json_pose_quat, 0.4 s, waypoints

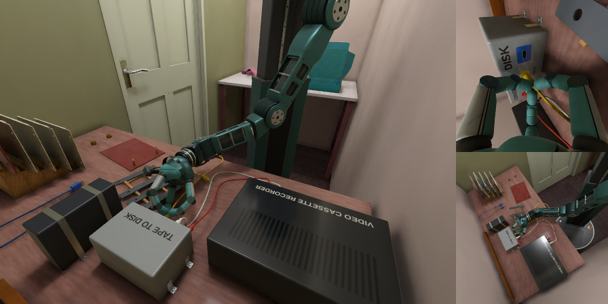R 343 -538 41, 80 -35 -49, -11 71 -70, 6, tips 0 -8 135, 11 7 136, -11 6 135. Base. Camera 717 -497 438, -82 25 -52, 29 96 1
{"arm": {"position": [0.343, -0.538, 0.041], "rotation": [0.400, -0.218, 0.834, -0.313], "gripper": 0.006, "thumb": [0.000, -0.008, 0.135], "index": [0.011, 0.007, 0.136], "middle": [-0.011, 0.006, 0.135]}, "base": [0.000, 0.000, 0.000]}

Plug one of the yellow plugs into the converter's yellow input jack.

{"arm": {"position": [0.354, -0.549, 0.042], "rotation": [0.399, -0.218, 0.834, -0.313], "gripper": 0.000, "thumb": [0.000, -0.006, 0.134], "index": [0.007, 0.004, 0.134], "middle": [-0.006, 0.004, 0.133]}, "base": [0.000, 0.000, 0.001]}
